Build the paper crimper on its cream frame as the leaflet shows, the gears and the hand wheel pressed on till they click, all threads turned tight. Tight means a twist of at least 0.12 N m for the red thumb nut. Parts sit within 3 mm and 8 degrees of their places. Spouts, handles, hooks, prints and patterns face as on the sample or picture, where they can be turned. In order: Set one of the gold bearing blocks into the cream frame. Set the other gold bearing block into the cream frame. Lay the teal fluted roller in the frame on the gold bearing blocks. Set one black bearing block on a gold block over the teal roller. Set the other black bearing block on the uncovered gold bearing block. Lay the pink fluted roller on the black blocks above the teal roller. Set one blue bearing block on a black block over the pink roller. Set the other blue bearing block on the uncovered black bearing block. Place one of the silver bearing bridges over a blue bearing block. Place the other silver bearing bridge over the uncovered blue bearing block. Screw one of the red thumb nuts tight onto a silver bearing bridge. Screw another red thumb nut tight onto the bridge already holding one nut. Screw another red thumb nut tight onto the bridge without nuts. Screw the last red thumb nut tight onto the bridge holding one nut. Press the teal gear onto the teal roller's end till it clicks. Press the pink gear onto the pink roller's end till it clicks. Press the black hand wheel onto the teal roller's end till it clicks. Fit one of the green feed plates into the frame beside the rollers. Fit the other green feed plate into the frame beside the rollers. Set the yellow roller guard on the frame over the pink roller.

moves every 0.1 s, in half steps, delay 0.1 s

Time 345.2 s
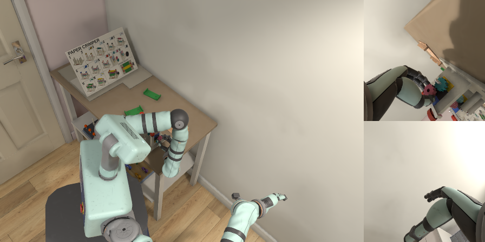C551 R608765363544588520580452536081t513490603i518589604m503590605e529738283 L498821473429505570430499429020t513478604i521445605m505446606e515747449

L490498509
L490498509t500488497
L493498507
hold
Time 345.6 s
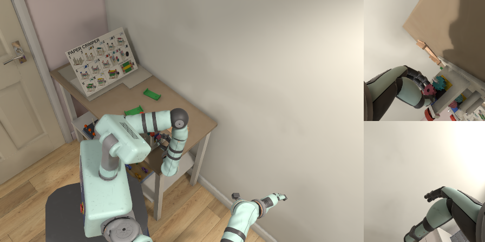C551 R608765363544588520580452536081t513490603i518589604m503590605e529738283 L497821475429505570430499429020t513478604i521445605m505446606e515747450

L495496503
hold
hold
L495498503t501486497i498509498m500505498e500506512
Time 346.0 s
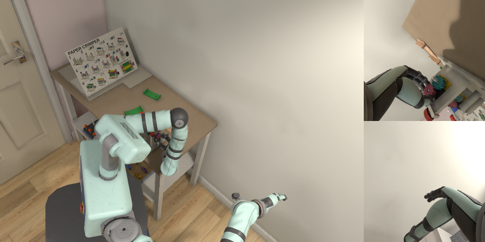C551 R608765363544588520580452536081t513490603i518589604m503590605e529738283 L496821475429505570430499429020t513478604i521445605m505446606e514747450

L491498507t501484495i498510497m500506497
L490498509
L490496509t501482494i498511496m500507497
L486498510t502479493i498512496m500508497
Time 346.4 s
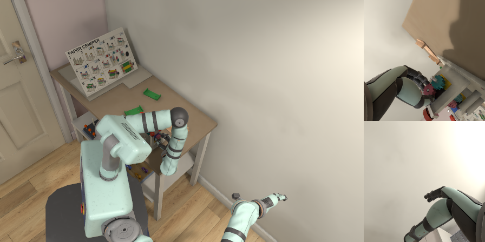C551 R608765363543588520580452536081t513490603i518589604m503590605e529738283 L496821476429505570430499429020t513478604i520445605m505446605e514748452

L486498512t502477493i498513496m500509497
L486498512
Lm500508497
Lt502478492
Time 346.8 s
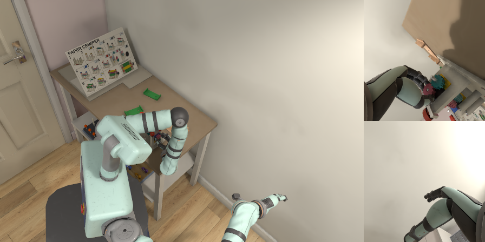C551 R608765363543588520580452536081t513490603i518589604m503590605e529738283 L496821476429505570430499429019t513477604i521445605m505447605e514747452

hold
Lt502475491i497515495m499509496
L484498513t503474490i497516495m499510496
L481498517
L479498519t503473489i497515495m500511495
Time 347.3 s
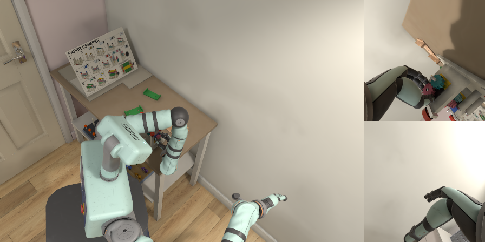C551 R608765363543588520580452536081t513490603i518589604m503590605e529738283 L496821476429505570429499429018t512477604i520445605m504447604e514747453

L479498519
L479498519
Li498515495
hold
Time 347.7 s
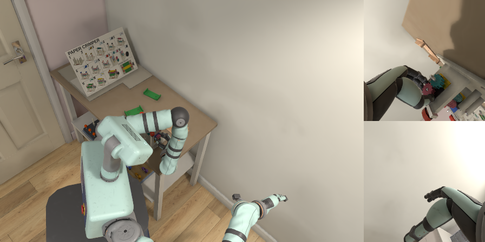C551 R608765362543588520580452536081t513490603i518589604m503590605e529738283 L495821476429505570429499429018t512476604i520445605m505448603e514747453

hold
L488498508
L498498500
L498498500
hold
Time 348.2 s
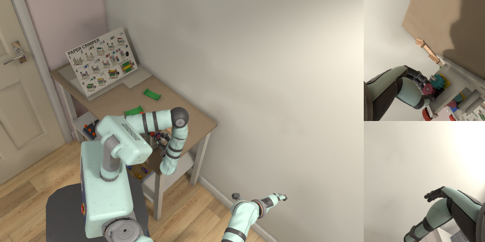C551 R607765363544588520580452536081t513490603i518589604m503590605e529738283 L496821476429505570430499429018t512477604i521445605m505448604e514747452

hold
hold
Lt503480493i498512496m500509496
Lt501493498i499504499m500503499
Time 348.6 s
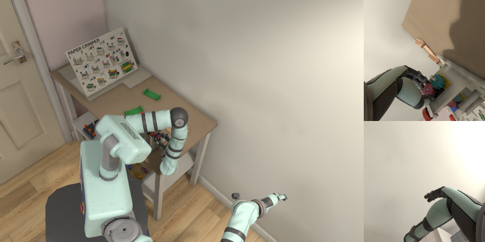C551 R608765363544588520580452536081t513490603i518589604m503590605e529738283 L496821476429505570430499429018t512476604i521445605m505447604e514747451

Lt500501500i500499500m500499500
Lt500501500i500499500m500499500
Lt500501500i500498500m500498500
Lt500502500i500498500m500498500
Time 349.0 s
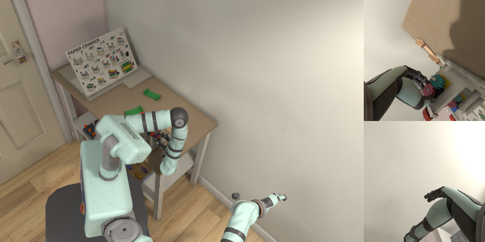C551 R608765363544588520580452536081t513490603i518589604m503590605e529738283 L496821476429505570430499429023t512479604i521443605m505445604e514747451

Lt500505500i500495500m500495500
Li499496500m500494500
hold
Lt501501501m500497501
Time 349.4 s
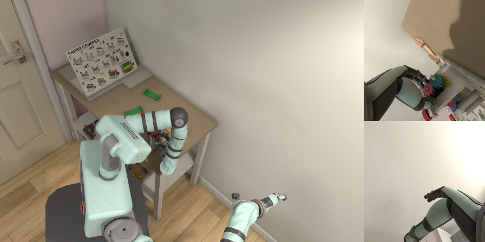C551 R607765363544588520580452536081t513490603i518589604m503590605e529738283 L495821476429505570430499429032t512483604i520439605m505439604e514747451

L500498500
L505498497
L508498491
L513500484
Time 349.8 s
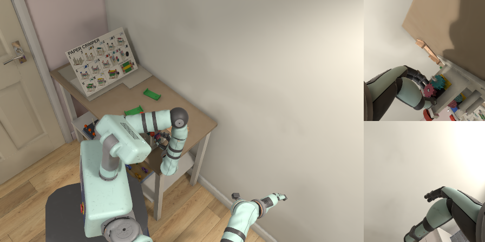C551 R607765363544588520580452536081t513490603i518589604m503590605e529738283 L496821475429505570430499429033t513483605i520438605m505438605e514747451

L515502480e502508488
L508500487e501508496
hold
L498500502
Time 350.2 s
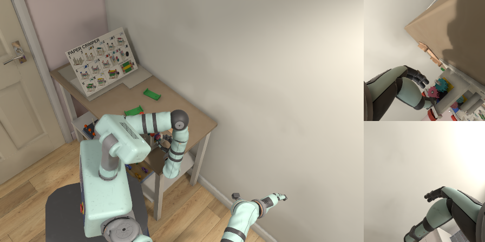C551 R608765363544588520580452536081t513490603i518589604m503590605e529738283 L499822472429505570430499429033t513483605i520438605m505438605e515748448

hold
Lt500496500i500503500m500503500
Lt500493500i500505500m500505500
Li500505500m500505500
Lt500494500i500506500m500505500
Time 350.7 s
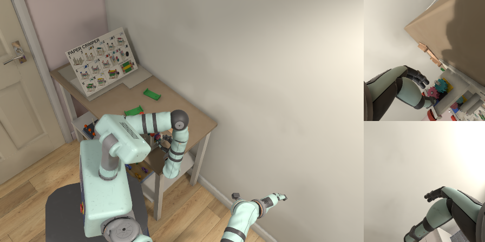C551 R608765363544588520580452536081t513490603i518589604m503590605e529738283 L499822472429505570430499429025t513479605i520442605m505441605e515748448

Lt500495500i500506500m500505500
Lt500499500i500501500m500501500
Lt501488497i499506499m500506498
Lt500498500i500502500m500503500
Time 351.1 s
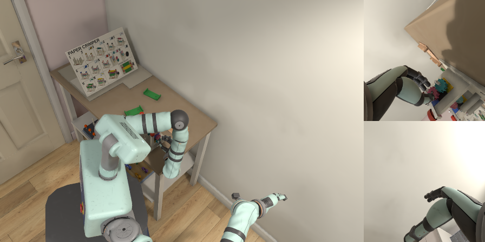C551 R607765363544588520580452536081t513490603i518589604m503590605e529738283 L499822472429505570430499429016t513475605i520447606m505446605e515748448

Lt500491497i500505498m500504498
L493496507t499504501i501499500m500500501
L488498510
L488498510i500498501
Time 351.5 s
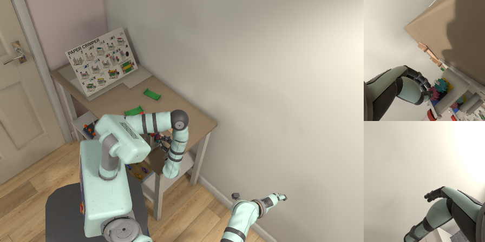C551 R608765363544588520580452536081t513490603i518589604m503590605e529738283 L499822472429505570430499429005t513468603i520451604m505450604e515748449

L488498510
L486498512
L484498513m501499501
L484498513m501498501
